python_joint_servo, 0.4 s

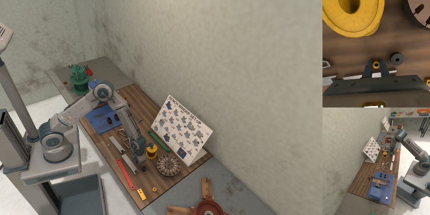R joints -9 49 -33 111 47 34 -71, 513 -136 837, 0 1 -100, 26 -97 0, 19. Torso joints 558. Base. Camera 311 -853 2033, 30 67 -68, 94 -33 9
arm.servo_j([-0.154, 0.851, -0.574, 1.942, 0.825, 0.600, -1.242])
arm.gripper.move(0.019)
torso.move(0.558)
base.move(0.000, 0.000, 0.000)

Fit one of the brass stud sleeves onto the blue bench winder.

arm.servo_j([-0.265, 0.780, -0.651, 1.973, 0.784, 0.658, -1.164])
arm.gripper.move(0.000)
